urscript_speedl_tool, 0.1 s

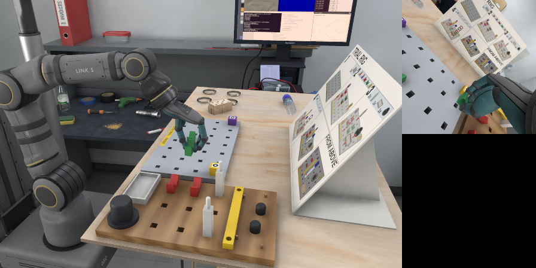R -27 361 669, -1 100 0, 97 0 -23, 11, tips 12 28 104, 18 51 105, 3 52 105. Base. Camera 438, 0 44 90, 100 1 0

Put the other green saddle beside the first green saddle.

speedl(in_tool([0.221, 0.022, 0.032, 0.00, 0.00, 0.00]), a=5)
rq_move(255)
set_thumb([0.000, 0.000, 0.000])
set_index([0.000, 0.000, 0.000])
set_middle([0.000, 0.000, 0.000])
set_base([0.000, 0.000, 0.00])
